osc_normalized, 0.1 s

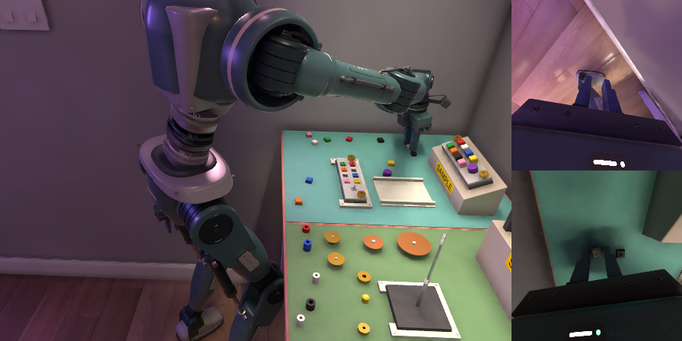R 629 -155 821, 12 -4 -99, -35 -94 -1, 26. L -7 320 404, -3 -1 -100, 100 1 -3, 21. Base. Camera -357 -784 1454, 45 69 -57, 84 -54 1

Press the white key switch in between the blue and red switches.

[0.000, 0.000, 0.000, 0.000, 0.000, 0.000, 0.85, 0.000, 0.000, 0.000, 0.000, 0.000, 0.000, 0.63, 0.000, 0.000, 0.000]
